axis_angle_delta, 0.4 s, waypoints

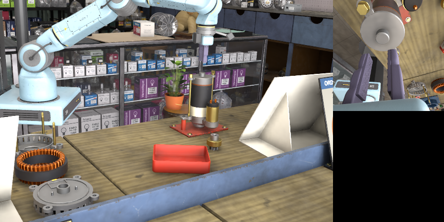R 714 -101 274, 0 0 -100, 34 -94 0, 24. Base. Camera 615 -1601 527, -2 96 -29, 100 3 3

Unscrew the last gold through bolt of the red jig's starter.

position: -4.3 -3.1 -1.7; rotation: -0.03 0.01 -1.00 14.8
base: 0.0 0.0 0.0
